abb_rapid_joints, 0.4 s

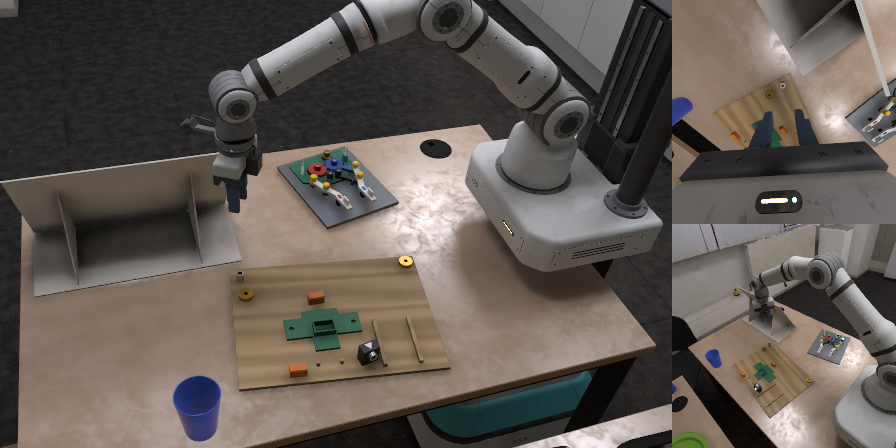R joints -2 46 70 0 64 -148, 720 18 227, 0 0 -100, -50 -87 0, 30. Torso joints 486. Base. Camera 895 994 1076, -27 -69 -67, -95 30 6
MoveAbsJ [-1.5,45.6,70.5,0.0,64.1,-148.4], vmax, fine, tool0;
g_MoveTo 30.3;
Set_torso [486.3];
Set_base [0.0,0.0,0.0];

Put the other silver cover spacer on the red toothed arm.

MoveAbsJ [-1.7,54.5,73.3,0.2,52.2,-148.6], vmax, fine, tool0;
Set_base [0.1,0.0,0.0];
